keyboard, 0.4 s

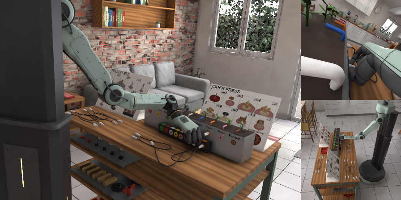R 254 589 1261, 29 95 -13, 44 -25 -86, 0, tips 18 43 129, 25 66 132, 8 55 75, -13 52 67. Base. Camera 1468, 2 28 96, 100 -5 0

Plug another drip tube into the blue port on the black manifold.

> a2 s3 q2
